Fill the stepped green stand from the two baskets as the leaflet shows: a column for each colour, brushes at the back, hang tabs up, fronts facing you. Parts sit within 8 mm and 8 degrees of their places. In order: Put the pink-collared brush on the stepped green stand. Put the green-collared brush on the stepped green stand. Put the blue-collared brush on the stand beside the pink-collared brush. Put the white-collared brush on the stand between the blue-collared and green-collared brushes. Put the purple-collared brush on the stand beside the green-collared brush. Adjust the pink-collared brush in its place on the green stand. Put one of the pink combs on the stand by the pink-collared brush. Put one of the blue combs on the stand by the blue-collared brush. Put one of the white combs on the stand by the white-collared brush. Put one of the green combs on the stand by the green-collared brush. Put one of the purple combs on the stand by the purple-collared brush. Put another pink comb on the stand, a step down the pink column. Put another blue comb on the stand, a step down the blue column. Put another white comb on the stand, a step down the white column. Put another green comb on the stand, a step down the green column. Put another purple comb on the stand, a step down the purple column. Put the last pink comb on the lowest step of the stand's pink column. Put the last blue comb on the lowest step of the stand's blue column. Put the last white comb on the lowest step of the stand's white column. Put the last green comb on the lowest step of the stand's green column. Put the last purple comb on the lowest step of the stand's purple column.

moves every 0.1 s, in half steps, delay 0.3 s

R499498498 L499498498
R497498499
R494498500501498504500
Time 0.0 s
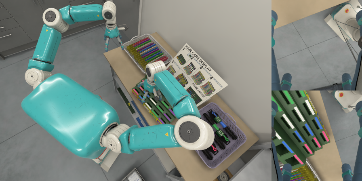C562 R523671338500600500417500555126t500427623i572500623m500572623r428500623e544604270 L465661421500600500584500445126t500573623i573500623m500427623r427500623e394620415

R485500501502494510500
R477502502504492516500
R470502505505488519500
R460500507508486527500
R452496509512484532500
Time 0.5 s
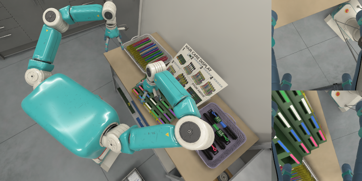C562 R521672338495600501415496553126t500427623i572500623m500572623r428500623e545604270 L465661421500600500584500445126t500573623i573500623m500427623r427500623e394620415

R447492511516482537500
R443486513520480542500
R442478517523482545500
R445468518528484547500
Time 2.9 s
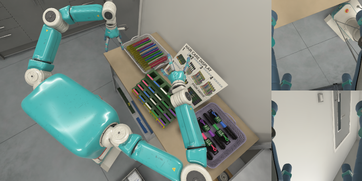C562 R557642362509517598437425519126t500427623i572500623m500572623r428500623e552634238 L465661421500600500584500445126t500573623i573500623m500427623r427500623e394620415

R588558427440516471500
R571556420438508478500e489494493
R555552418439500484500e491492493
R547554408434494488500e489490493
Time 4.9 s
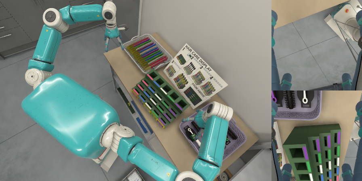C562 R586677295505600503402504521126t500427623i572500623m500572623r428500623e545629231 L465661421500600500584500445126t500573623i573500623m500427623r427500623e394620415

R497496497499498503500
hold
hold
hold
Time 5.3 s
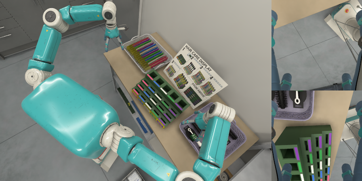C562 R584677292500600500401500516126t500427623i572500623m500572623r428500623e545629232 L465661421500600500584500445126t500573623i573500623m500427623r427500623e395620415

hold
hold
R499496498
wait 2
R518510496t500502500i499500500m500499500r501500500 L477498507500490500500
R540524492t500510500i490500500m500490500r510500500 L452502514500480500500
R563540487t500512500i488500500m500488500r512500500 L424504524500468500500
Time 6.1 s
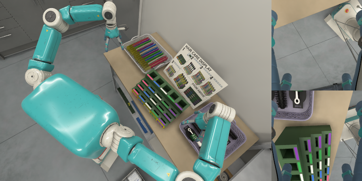C562 R584677292500600500401500516126t500427623i572500623m500572623r428500623e545629232 L465661421500600500584500445126t500573623i573500623m500427623r427500623e395620415

R584554484t500511500i489500500m500489500r511500500 L405506531500458500500
R596562483502500499500t500507499i490500499m500490499r510500499 L392508536500452500500
R604568480t500506500i489500500m500489500r511500500 L386508538500450500500
R608568481t500505500i489500500m500489500r511500500 L382508540500448500500e391504494
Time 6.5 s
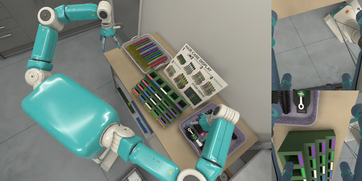C562 R592682291500600500401500516115t500436624i564500624m500564624r436500624e548632233 L456662424500600500591501458126t500573623i573500623m500427623r427500623e385620417

R608568481t500506500i490500500m500490500r510500500 L382508538498448501500e396504485
R596568483t500507500i496500500m500496500r504500500 L382508538498450501500
R578564486t500508500i496500500m500496500r504500500 L384510539500450500500
R548554491t500499500i495500500m500495500r505500500 L382510540500448500500
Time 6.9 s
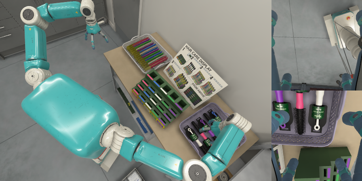C562 R614697287499600500401499516094t500445623i552500623m500552623r448500623e558646242 L432664433500600501600500494126t500573623i573500623m500427623r427500623e362621418

R518544496t500510499i478500496m500478496r522500496 L384508537500448500500
R503524497t500502500i499500500m500499500r501500500 L389506535501452502500
Rt500504500 L400506531501458502500
Rt500499500 L424506526500468500500
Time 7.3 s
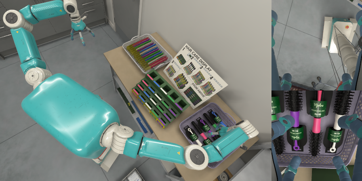C562 R631711283499600500401499516080t500452623i546500623m500546623r454500623e564659256 L407667441501600500595499532126t500573623i573500623m500427623r427500623e340625413

L449504517500478500500
L475500507
L492498501500496500500
hold
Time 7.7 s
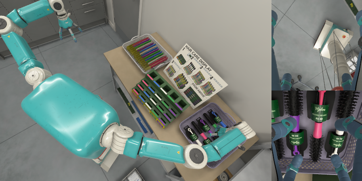C562 R631714283500600500401500516074t500455623i543500623m500543623r457500623e564661256 L386669448501600500580499560126t500573623i573500623m500427623r427500623e327629407

hold
hold
hold
L501496497
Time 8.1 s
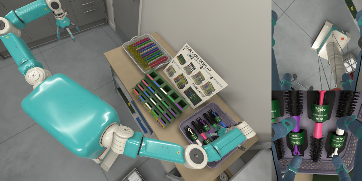C562 R631714283500600500401500516076t500455623i544500623m500544623r456500623e564661256 L382669449501600500577499564126t500573623i573500623m500427623r427500623e326629406

L501494497
hold
hold
hold
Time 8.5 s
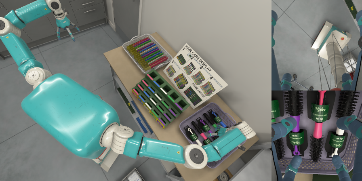C562 R631714283500600500401500516076t500455623i544500623m500544623r456500623e564661256 L382669449501600500577499564126t500573623i573500623m500427623r427500623e326629406

R494514507502502499500
R487534516502504499500
R481552522501508502500
R478560525501510502500
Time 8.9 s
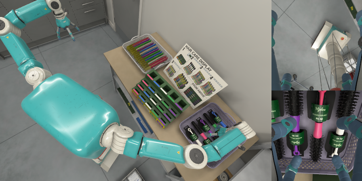C562 R631715283500600500401500516076t500455623i544500623m500544623r456500623e564661256 L383669449501600500577499564126t500573623i573500623m500427623r427500623e326629406

R479564523500508500500
R483562517500506500500
R490552508
R495544504t500504500i496500500m500496500r504500500
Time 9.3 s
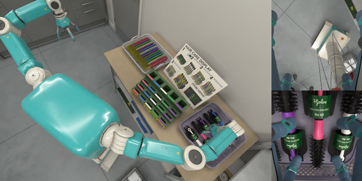C562 R627727288500600500402500522076t500455623i544500623m500544623r456500623e564665254 L383669449501600500577499564126t500573623i573500623m500427623r427500623e326629406

R499534498t500505500i495500500m500495500r505500500
R499526498t500505500
Rt500505500i495500500m500495500r505500500
R500502500t500505500i495500500m500495500r505500500
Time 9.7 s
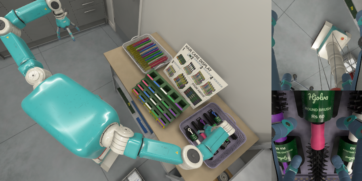C562 R625738290500600500403500523073t500457623i543500623m500543623r457500623e563670255 L383669449501600500577499564126t500573623i573500623m500427623r427500623e326629406

Rt500505500i495500500m500495500r505500500
Rt500505500i495500500m500498500r505500500
Rt500505500i494500500m500500499r500500499
Rt500505500i494500500
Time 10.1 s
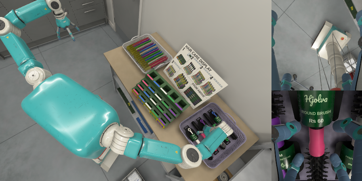C562 R625741290500600500403500523062t500463623i538500623m500538623r462500623e563672256 L383669449501600500577499564126t500573623i573500623m500427623r427500623e326629406

R499498498t500505500i494500500
Rt500505500i494500500
Rt500505500i494500499
Rt500505500i494500499m500500501r500500501
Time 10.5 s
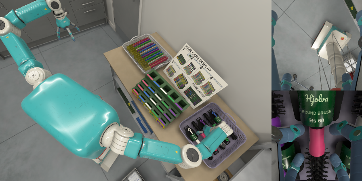C562 R625741290500600500403500523056t500469623i531500623m500538623r462500623e563672256 L383669449501600500577499564126t500573623i573500623m500427623r427500623e326629406

Rt500505500i495500500
Rt500505500i496500500
Rt500505500i496500500
Rt500505500i495500500
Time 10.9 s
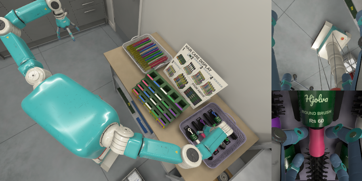C562 R625741290500600500403500523050t500475623i525500623m500539623r462500623e563672256 L383669449501600500577499564126t500573623i573500623m500427623r427500623e326629406

Rt500505500i495500500
Rt500502499i497500499m500496499r504500499
Rt500506496i490500495m500487497r512500497
Rt500511494i483500491m500479494r520500494
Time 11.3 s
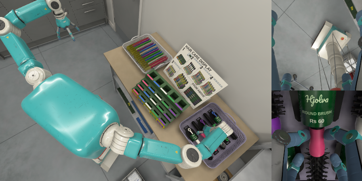C562 R625741290500600500403500523045t500480623i521500623m500539624r462500624e563672256 L383669449501600500577499564126t500573623i573500623m500427623r427500623e326629406

Rt500513493i482500490m500479494r520500494
R499496498
R499476498t500511495
R497450499
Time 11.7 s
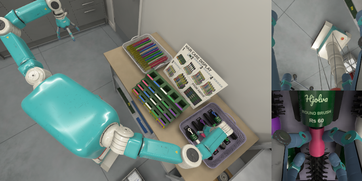C562 R625741290500600500403500523039t500482622i518500622m500535623r465500623e563672256 L383669449501600500577499564126t500573623i573500623m500427623r427500623e326629406

R496420501t500510495
R493402505501496497500
R482388515506490493500
R466382530508484488500
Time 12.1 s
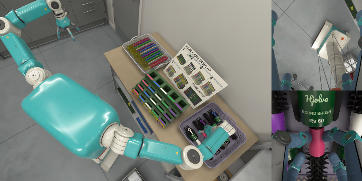C562 R625734290500600500403500523039t500483622i518500622m500535623r465500622e563670254 L383669449501600500577500564126t500573623i573500623m500427623r427500623e326629406

R446396550512478481500e477426451
R430418565514472475500
R421442574515466473500
R419458580515464471500
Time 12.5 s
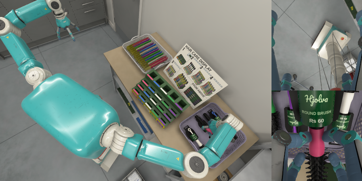C562 R621710295507600505401506515039t500483622i518500622m500535623r465500622e562658248 L383669449501600500577500564126t500573623i573500623m500427623r427500623e326629406

R417464580514464469500
R416462583513464465500
R416462583510466464500
R418462582509466462500
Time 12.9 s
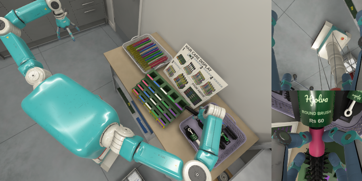C562 R605699312525595519404527492039t500483622i518500622m500535623r465500622e556645239 L383669449501600500577500564126t500573623i573500623m500427623r427500623e326629406

R418464582507468461500
R419464581506470459500
R419464581505472457500
R419464581504472458500
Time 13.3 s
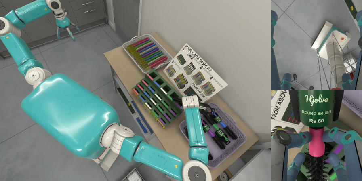C562 R587691331543583534420553471039t500483622i518500622m500535623r465500622e556644240 L383669449501600500577499564126t500573623i573500623m500427623r427500623e326629406

R418462582501474457500
R419462581500476455500
R418462584500478453500
R419464581497482452500
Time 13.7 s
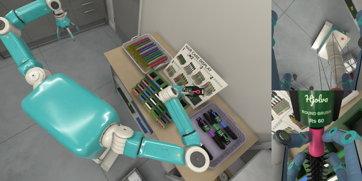C562 R570683350558566547448575458039t500483622i518500622m500535623r465500622e564656255 L383669449501600500577499564126t500573623i573500623m500427623r427500623e326629406

R418464582497484452500
R420464583497484452500
R420464583494486451500
R422472578494490451500
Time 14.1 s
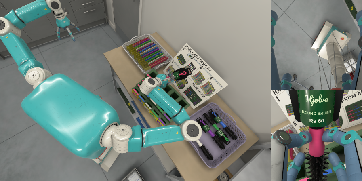C562 R553675368570545555484586451039t500483622i518500622m500535623r465500622e565663283 L383669449501600500577499564126t500573623i573500623m500427623r427500623e326629406

R438500562494492449500t500510496m501481494
R459530539493494447500m501481494
R481542518495496457500m501481494
R493538505496498472500m501481494 L499496498
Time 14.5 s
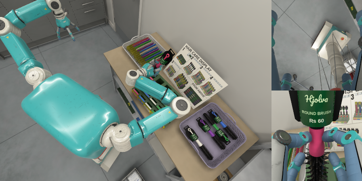C562 R536669386577520561520583448039t500483622i518500622m500535623r465500622e557660311 L383669449501600500577499564126t500573623i573500623m500427623r427500623e326629406

R497524499497498486500m501481494
Rm501481494
R501498497m502481494
Rm502481494
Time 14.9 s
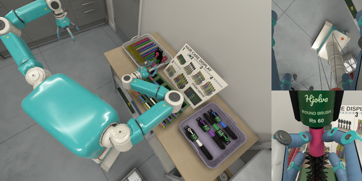C562 R532677390578500562544571445039t500483622i518500622m500535623r465500622e551662320 L383669449501600500577499564126t500573623i573500623m500427623r427500623e326629406

R500496500m502481494
R501498502m502481494
R502500506502502499500m502481494
R505500507502504499500m502481494
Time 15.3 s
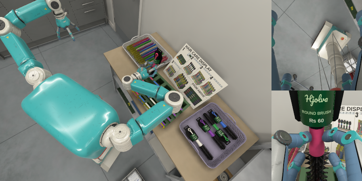C562 R533678390578500563544571445039t500483622i518500622m500535623r465500622e551662319 L383669449501600500577499564126t500573623i573500623m500427623r427500623e326629406

R505500507m502481494
R502500506500502500500m502481494
R502500506500502500500m502481494
R502500506500502500500m502481494
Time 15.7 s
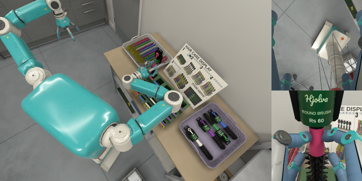C562 R534678392579499561543571445039t500483622i518500622m500535623r465500622e551663320 L383669449501600500577499564126t500573623i573500623m500427623r427500623e326629406

R505500507500502500500m502481494
R505500507500502500500m502481494
R504502505500502500500m502481494
R501504502m502481494
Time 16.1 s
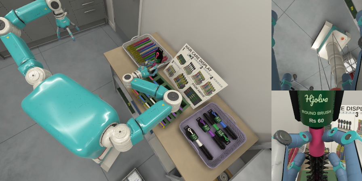C562 R534679393580499560543571444039t500483622i518500622m500535623r465500622e550663321 L383669449501600500577499564126t500573623i573500623m500427623r427500623e326629406

R500506500m502481494
R499508498m502481494
R499508498m502481494
R499508498m502481494
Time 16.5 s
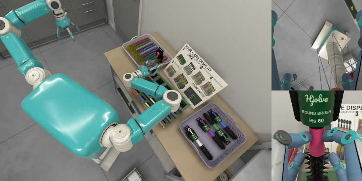C562 R535680394581500559542571443039t500483622i518500622m500535623r465500622e550664321 L383669449501600500577499564126t500573623i573500623m500427623r427500623e326629406

R497508499m502481494
R497508499m502481494
R499506498m502481494
R499502498m502481494
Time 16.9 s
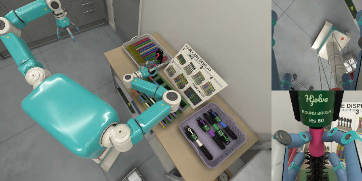C562 R535682394581500559542571443039t500483622i518500622m500535623r465500622e550665322 L383669449501600500577499564126t500573623i573500623m500427623r427500623e326629406

Rm503481494
R498498501m503481494
Rm503481494r519499494
R499500498m503481494r519499494
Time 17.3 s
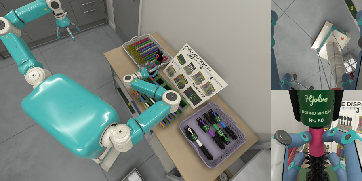C562 R535684394581500559542571443039t500483622i518500622m500535623r465500622e549666322 L383669449501600500577499564126t500573623i573500623m500427623r427500623e326629406

R499518498503500501500m503481494r518499494
R497538499m503481494r518499494
R498550501m503481494r518499494
R498552501i484499492m503481494r518499495
R497542499i484499492m503481494r518499495
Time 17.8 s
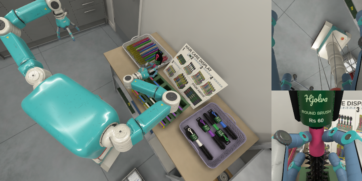C562 R535686394581499559542571444039t500483622i518500622m500535623r465500622e549667322 L382669449501600500577499564126t500573623i573500623m500427623r427500623e326629406

R496528500t500507496i488499494m502485496r514499496
R498514501t500503499i496500498m501495499r505500499
Rt500499500i501500500m500501500r499500500
Rt500498500i502500500m500502500r498500500
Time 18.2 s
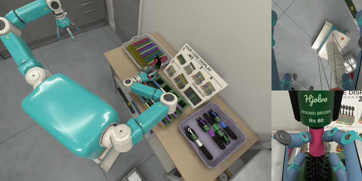C562 R535697394581499559542571444039t500483622i518500622m500535623r466500622e548674322 L383669449501600500577499564126t500573623i573500623m500427623r427500623e326629406

Rt500497500i503500500m500503500r497500500
R497496499499500503500t500496500i504500500m500503500r496500500
R499496498498500505500t500481500i517500500m500512500r488500500
R500496500496500506500t500476501i523500501m500517500r483500501
